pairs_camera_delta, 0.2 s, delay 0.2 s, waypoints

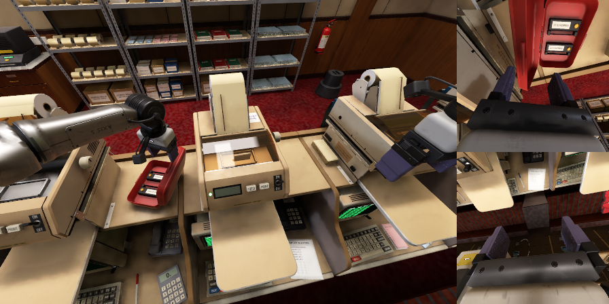R 337 24 304, 0 66 75, 98 -14 13, 94. L -216 4 565, 0 65 76, -95 -24 21, 61. Base. Camera 649, 0 -66 -75

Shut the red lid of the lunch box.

L: position x=+17 y=+2 z=-4 rotation rx=+0.0 ry=-4.3 rz=-4.9 grip=+3 | base forward=+0 left=+0 turn_left=+0.0
